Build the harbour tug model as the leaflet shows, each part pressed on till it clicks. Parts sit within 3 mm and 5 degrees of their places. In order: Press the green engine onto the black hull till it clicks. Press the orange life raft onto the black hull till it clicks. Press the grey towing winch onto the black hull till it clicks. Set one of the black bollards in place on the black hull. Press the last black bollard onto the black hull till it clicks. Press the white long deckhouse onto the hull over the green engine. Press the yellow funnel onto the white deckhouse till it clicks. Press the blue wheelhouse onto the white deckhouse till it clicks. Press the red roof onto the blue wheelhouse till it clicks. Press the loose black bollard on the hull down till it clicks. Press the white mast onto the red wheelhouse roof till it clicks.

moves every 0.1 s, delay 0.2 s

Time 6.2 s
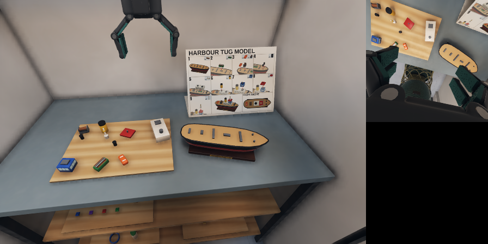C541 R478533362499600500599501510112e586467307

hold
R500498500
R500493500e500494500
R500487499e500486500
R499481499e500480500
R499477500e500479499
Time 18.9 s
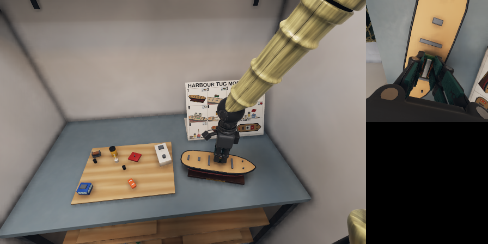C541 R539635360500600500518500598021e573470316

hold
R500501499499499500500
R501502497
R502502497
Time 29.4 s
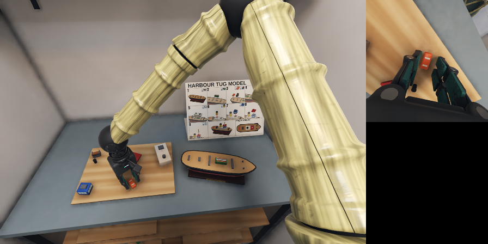C541 R447648342500600501424500435034e533507350

R501513501e496506503
R500507500500500500500e496504501
Re499502501
hold
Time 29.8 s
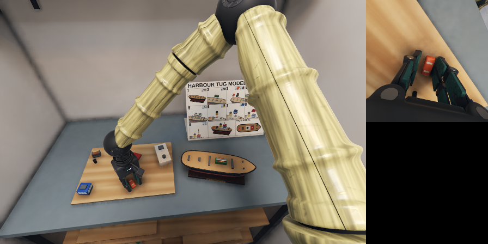C541 R448655343499600499424499436034e531511352

hold
R500500499500500500466
hold
R500500500
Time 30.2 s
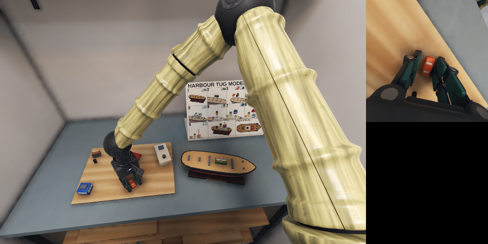C541 R448655343500600500424500436034e531511352

hold
hold
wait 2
R501489500500501500500
R505478502500502500500
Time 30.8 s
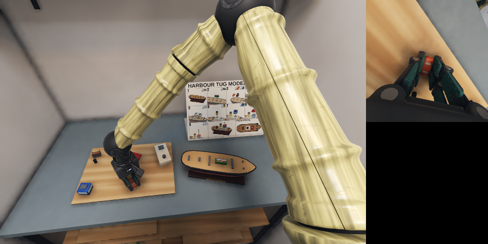C541 R448655343500600500424500436019e531511352

R517471506500507500500
R530471511500513500500
R539473515500517500500e543478490
R542476516500518499500e545481490
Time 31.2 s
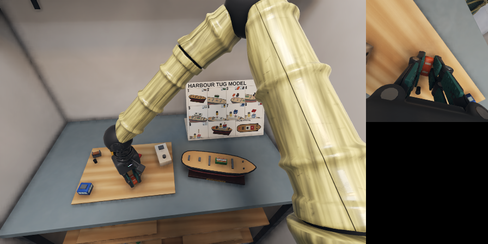C541 R451647344500600500420500440019e538505350

R542478516500518499500
R542480516500518499500
R542482516500518499500
R542484516500519499500
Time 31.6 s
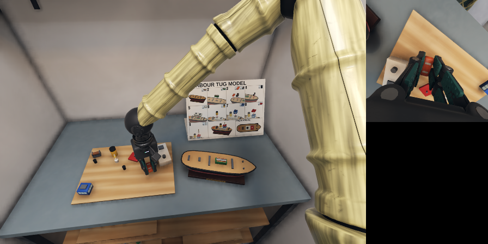C541 R469636351499600500407500462019e556496345

R542490516500518500500
R542496516500518500500e535495489
R542502516500518499500e530498491
R539507515500517499500
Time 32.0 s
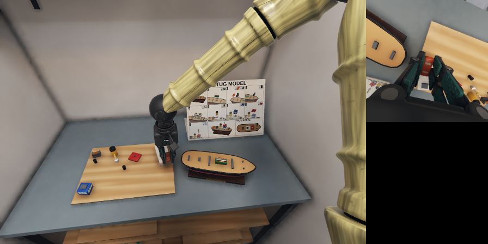C541 R487630358499600500401499489019e574490338

R529511511500513499500
R518512507500508499500
R509508503500504499500
hold
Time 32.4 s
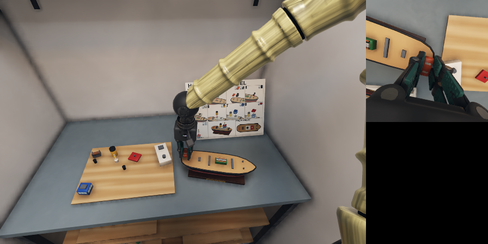C541 R504632364499600500401499514019e584490335

R500500500
hold
hold
hold
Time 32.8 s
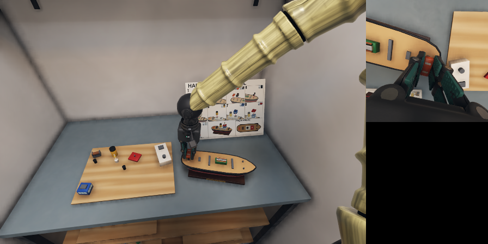C541 R506634365500600500402500517019e584490336

R500504499
R500507498
R500507499
R500505500
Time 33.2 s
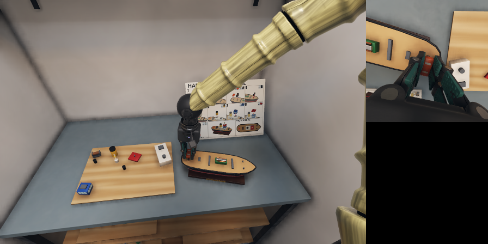C541 R506635365500600500401500517019e584490336

R500505500
R500506499
R500508499
R500509500
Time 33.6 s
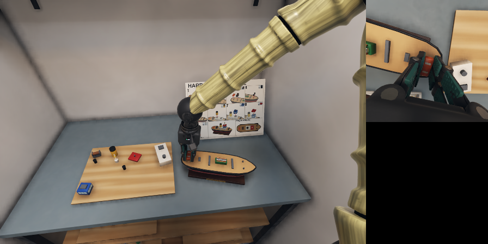C541 R506638365500600500401500517019e583491337

R500512500
R500515500
hold
R500515499
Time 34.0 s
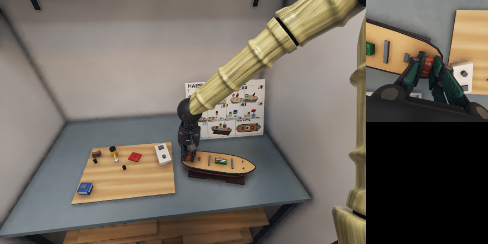C541 R506639365500600500401500517019e582492338

hold
hold
R500504500
R500499500500500500500
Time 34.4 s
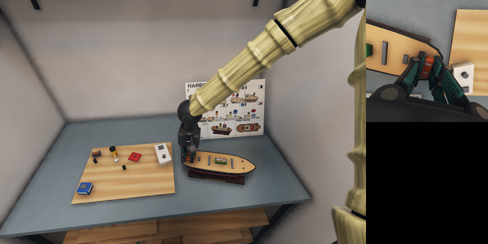C541 R506640365500600500402500517019e581492338

hold
hold
R500499500
hold
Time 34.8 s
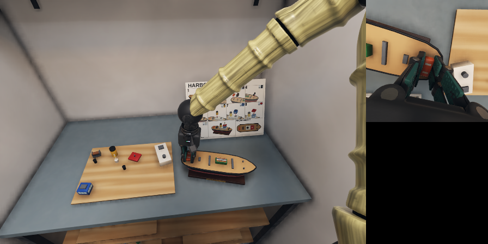C541 R506640364500600500401500517019e582492338

R500500500500500500510
R499501500500500500509
hold
R500501500
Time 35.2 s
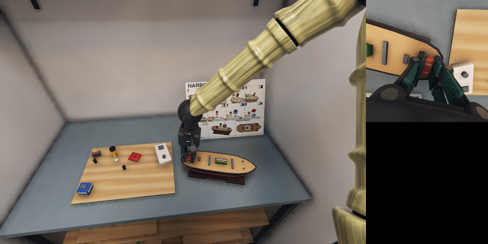C541 R506640364500600500401500517024e582492338

R500500499
R500494499
R499488500
R500486500e509497495
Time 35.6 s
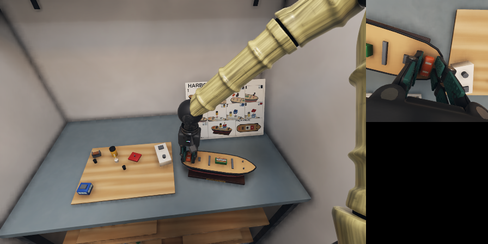C541 R506640364500600500401500517028e582492338

R500489500
R500494500
R499498500
hold
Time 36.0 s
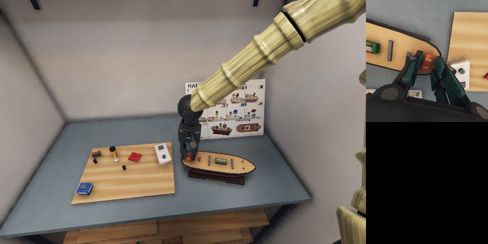C541 R506635364500600500401500517028e585490336

hold
R500500500500500500472
hold
hold
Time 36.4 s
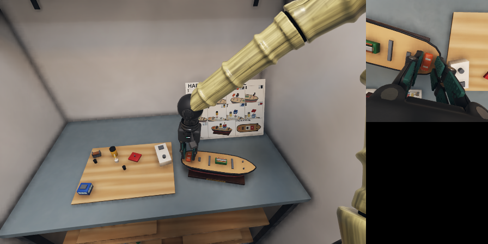C541 R506634364500600500401500517028e585490335

hold
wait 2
R500503500
R500506500
R499507500
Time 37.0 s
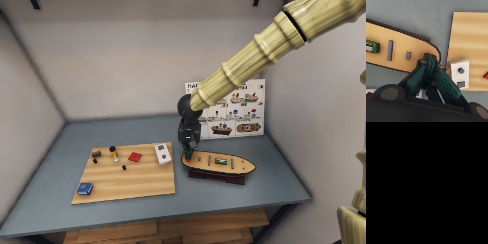C541 R506634364500600500401500517000e585490335

R499506500
R500507500
R500508500
R500512500
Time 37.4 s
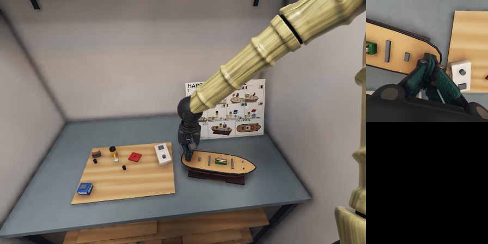C541 R506637364500600500401500517000e584491337

R500514500
R500515500
hold
hold
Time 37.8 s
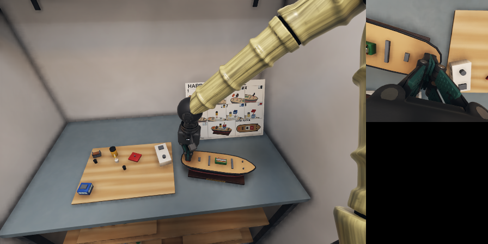C541 R506638365500600501401500517000e583491338

R500508500
R500503500
R500501500
hold
hold
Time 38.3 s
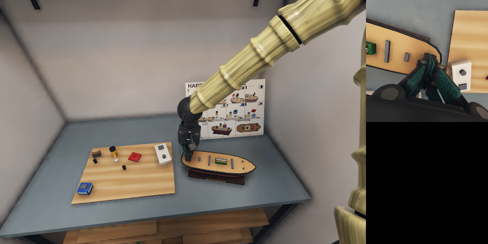C541 R506637365500600500401500517000e583491337

R498491500500499499540
R494480501500499499540
R480478503500499500540
R465484504500499500531e482500505
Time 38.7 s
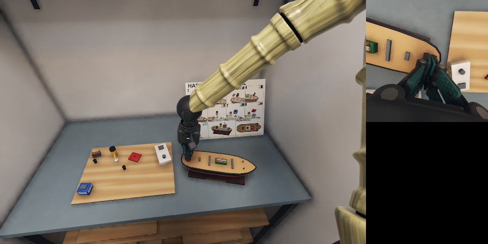C541 R506635365500600500401500517008e583490336

R453492506500498500500
R449496507500497500500
R449496507500496500500
R450497506500496500500
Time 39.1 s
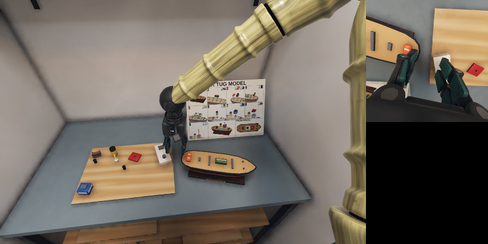C541 R490628367500600500401500514050e576489337

R449500507500496501500
R449502507500496501500e464515513
R449502507500496501500
R449503507500496501500
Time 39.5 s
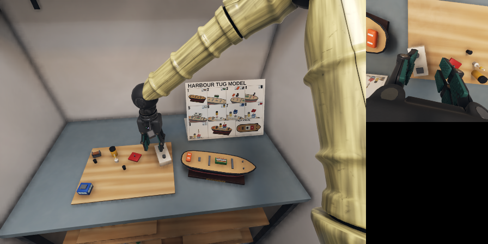C541 R467627370501600500400501508050e558493342

R449504507501495501500
R449505506501495500500
R450506506500496500500
R450508507500496501500e463523507
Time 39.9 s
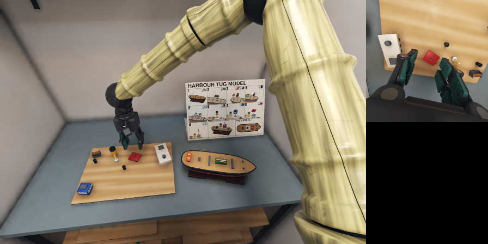C541 R445629373501600500400501501050e541500347

R450510507501496501500e463525506
R450510507501496501500
R450511507501497501500
R452513506501497501500
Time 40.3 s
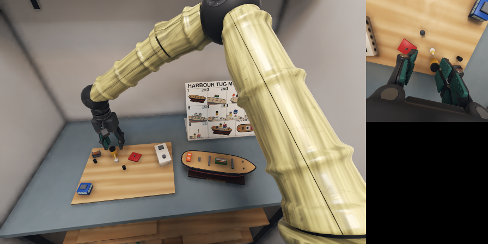C541 R423632376501600500400501495050e523510350

R457519506
R464523505501498501500
R476523504
R487519502
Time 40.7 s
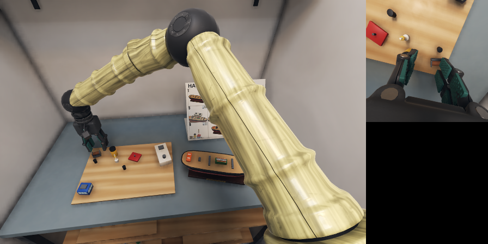C541 R403639379501600500400500491050e506522350

R495511501
R499503501500500500500
hold
hold
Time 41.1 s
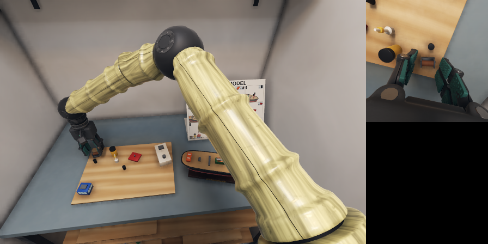C541 R397646379500600500400500490050e498530350

R500501500501494500500
R499502501501488500500e503508505
R498504501500486501500
R498505502500486501500
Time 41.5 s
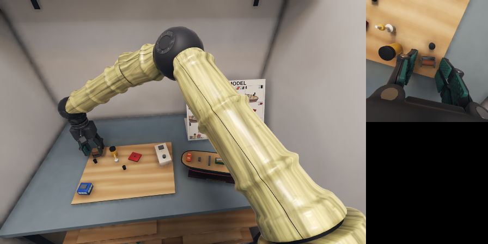C541 R397646380500600500401501484050e498530350

R498509501500490500500
R498513500500494500500
R499513500500497500500
R501510501
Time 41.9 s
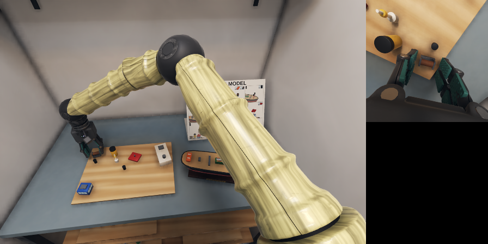C541 R396649380500600500405500467050e499535352

R501505500
hold
hold
hold
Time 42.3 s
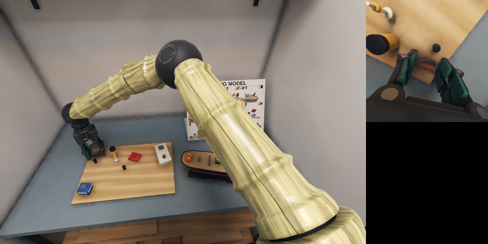C541 R396653380500600500406500466050e498538353

R500500499500500500460
R500500499500500500460
R500500500500500500460
R500500500500500500490
R500500500500500500490
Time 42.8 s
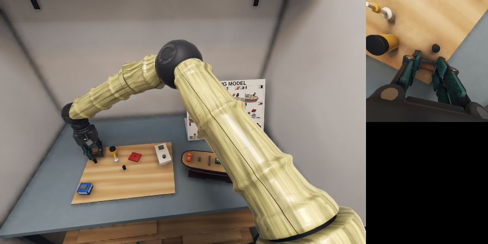C541 R396653380500600500406500466035e498538352

R500500500500500500490
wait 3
R500489500
R501477500
R507466499500503500500
R514461497500507500500
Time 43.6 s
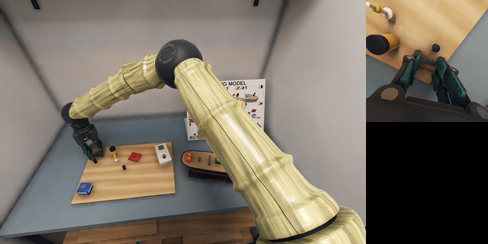C541 R396652380500600500406500466035e499537352

R524464497499512500500
R532473495499516500500e529469498
R536483495499517499500e529472498
R536489495499517499500e526474496
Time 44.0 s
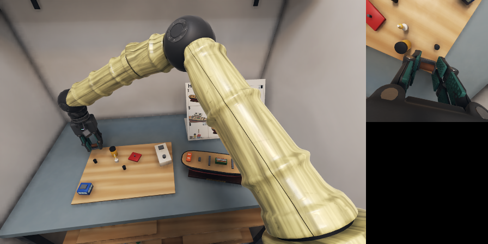C541 R402636379499600501403500476035e506524350

R535492495500518499500e524475495
R536493495500518499500
R536493495500518500500
R536494495499517500500
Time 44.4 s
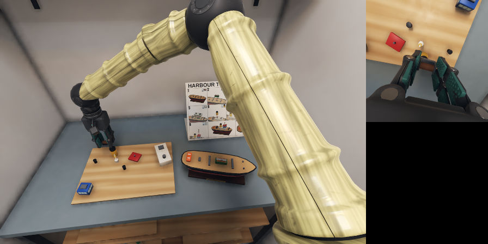C541 R418631377500600501400500502035e518511349

R535493495499517500500
R535494495500517499500
R535495495500518499500
R535496494500518499500
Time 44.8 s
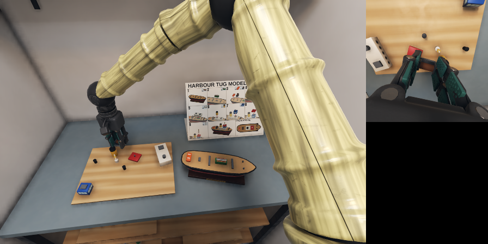C541 R433628375499600500404499528035e528501345

R536495495500517500500
R535496495499517500500
R535497495499517499500
R535498495500517499500e517484488
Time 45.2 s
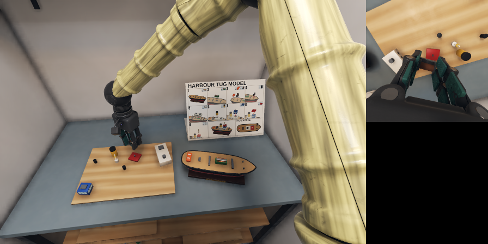C541 R449626372500600501415499553035e536491339

R534497495500517500500
R535497495500518500500
R535498495500518499500
R535499494500517499500
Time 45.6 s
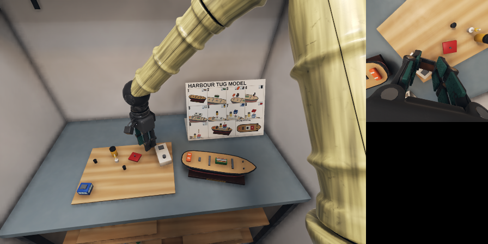C541 R465625370499600500432499573035e544484334

R535500494500517499500
R535500495500517500500
R535500495500517500500
R535501495500517499500
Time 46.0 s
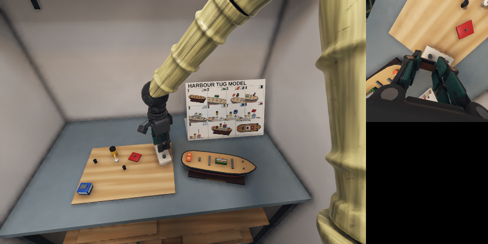C541 R480625368500600500454499589035e550477327

R535502495500517499500
R535503494499518499500
R534504495500518500500
R535505494500517500500
